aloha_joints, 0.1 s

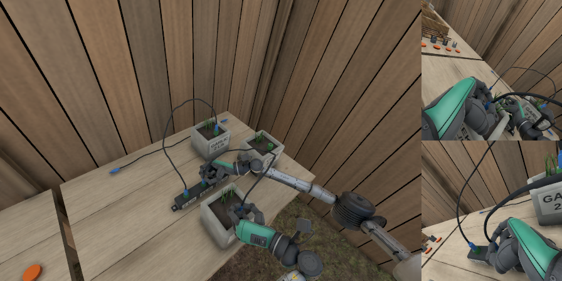R joints 78 34 -66 61 -58 32 -164, 725 -77 82, 1 91 -41, 100 -1 1, 0, tips 18 40 106, 18 57 108, 6 45 63, -10 43 56, -22 42 51. L joints 74 9 -73 114 -11 -110 151, 536 -78 184, 81 -48 -34, -50 -86 0, 0, tips 18 -37 105, 20 -54 107, 6 -44 69, -10 -40 60, -21 -40 55. Torso joints 184. Base. Camera 393 186 722, 54 -47 -70, -62 -78 5
[1.300, 0.154, -1.278, 1.986, -0.191, -1.913, 2.635, 0.00, 0.018, -0.037, 0.105, 0.020, -0.054, 0.107, 0.006, -0.044, 0.069, -0.010, -0.040, 0.060, -0.021, -0.040, 0.055, 1.355, 0.598, -1.146, 1.070, -1.010, 0.559, -2.868, 0.00, 0.018, 0.040, 0.106, 0.018, 0.057, 0.108, 0.006, 0.045, 0.063, -0.010, 0.043, 0.056, -0.022, 0.042, 0.051, 0.184, 0.000, 0.000, 0.000]

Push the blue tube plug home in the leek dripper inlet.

[1.293, 0.163, -1.281, 1.986, -0.194, -1.904, 2.639, 0.00, 0.020, -0.051, 0.098, 0.022, -0.040, 0.099, 0.006, -0.044, 0.067, -0.010, -0.040, 0.058, -0.021, -0.041, 0.054, 1.354, 0.598, -1.146, 1.066, -1.009, 0.563, -2.869, 0.00, 0.020, 0.056, 0.095, 0.022, 0.041, 0.098, 0.006, 0.045, 0.063, -0.011, 0.043, 0.056, -0.022, 0.042, 0.050, 0.184, 0.000, 0.000, 0.000]
